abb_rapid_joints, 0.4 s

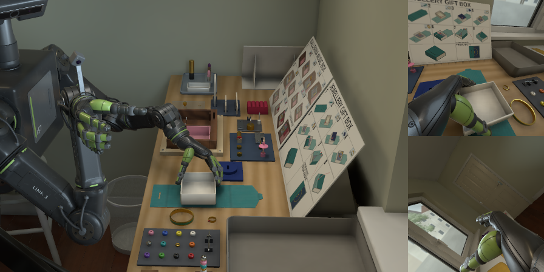R joints 45 6 -9 142 -61 -95 89, 410 -360 437, 93 -36 8, -36 -93 8, 96, tips 15 -12 123, 21 106 124, 4 106 125, -13 107 122, -28 104 102. L joints 28 31 -35 111 37 -62 64, 505 66 41, 5 -64 -77, -100 -9 2, 96, tips 15 11 123, 21 -103 125, 4 -102 126, -13 -102 122, -28 -104 102. Torso joints 343. Base. Camera 656 -1288 900, -9 88 -46, 99 10 0
T_ROB_R: MoveAbsJ [44.7,5.8,-8.9,141.5,-60.9,-95.3,89.3], vmax, fine, tool0;
T_ROB_R: g_MoveTo 96.0;
T_ROB_R: Set_thumb [14.9,-12.0,123.1];
T_ROB_R: Set_index [21.1,105.6,124.2];
T_ROB_R: Set_middle [3.9,106.3,125.3];
T_ROB_R: Set_ring [-12.6,106.7,121.6];
T_ROB_R: Set_little [-28.2,104.4,102.2];
T_ROB_L: MoveAbsJ [27.8,31.5,-35.0,111.5,36.6,-61.7,64.3], vmax, fine, tool0;
T_ROB_L: g_MoveTo 96.0;
T_ROB_L: Set_thumb [14.6,11.2,123.3];
T_ROB_L: Set_index [20.7,-103.2,124.9];
T_ROB_L: Set_middle [3.8,-101.6,125.5];
T_ROB_L: Set_ring [-12.8,-101.9,121.7];
T_ROB_L: Set_little [-28.0,-104.1,102.3];
Set_torso [343.2];
Set_base [0.0,0.0,0.0];

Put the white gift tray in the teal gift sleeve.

T_ROB_L: MoveAbsJ [27.2,31.7,-35.2,110.5,37.0,-60.3,63.3], vmax, fine, tool0;
T_ROB_L: g_MoveTo 83.9;
T_ROB_L: Set_thumb [13.6,2.2,125.3];
T_ROB_L: Set_index [21.7,-100.2,125.9];
T_ROB_L: Set_middle [4.0,-97.8,125.8];
T_ROB_L: Set_ring [-12.5,-100.0,121.4];
T_ROB_L: Set_little [-28.0,-104.3,102.6];
Set_base [-0.3,0.1,0.0];
